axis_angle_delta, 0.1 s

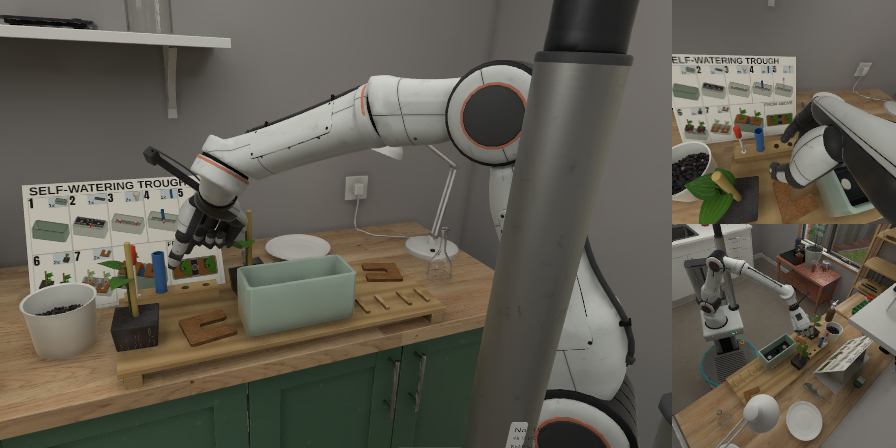R 500 569 192, 6 47 -88, 99 -14 -1, 26, tips 21 34 177, 22 100 178, 9 62 106, -14 57 94, -30 55 85. Base. Camera -339 318 579, 93 -6 -35, -5 -100 5

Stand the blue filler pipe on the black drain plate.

position: 0.8 1.1 -1.0; rotation: 0.47 -0.11 -0.88 12.5; gripper: 2.6; thumb: 0.0 0.0 0.0; index: 0.0 0.0 0.0; middle: 0.0 0.0 0.0; ring: 0.0 0.0 0.0; little: 0.0 0.0 0.0
base: 0.0 0.0 0.0
